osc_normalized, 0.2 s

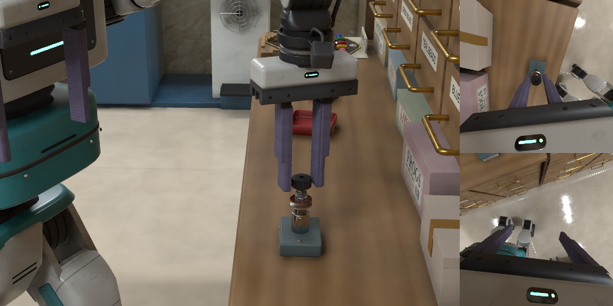R 309 -208 1063, 0 0 -100, 0 -100 0, 128. L 547 15 960, 0 0 -100, -69 -72 0, 35. Camera 923 -834 1400, -45 80 -40, 87 49 -1

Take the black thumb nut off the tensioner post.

[0.000, 0.000, 0.000, 0.000, 0.000, 0.000, -1.00, -0.003, 0.005, 0.001, 0.000, 0.001, -0.646, 0.45]
